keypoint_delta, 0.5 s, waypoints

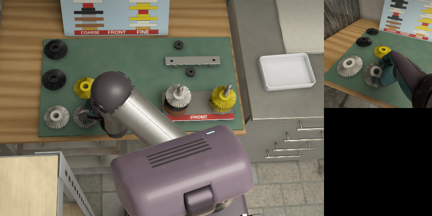R -170 1373 548, -50 86 -2, -4 0 100, 23, tips 16 20 125, 15 72 126, 7 44 73, -10 41 65, -21 39 58. Base. Camera 1411, 7 92 39, 100 -8 0

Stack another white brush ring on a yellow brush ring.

R503449500500501515501501484t501519496i502481495m500500494r500500495l500500495 B500500500
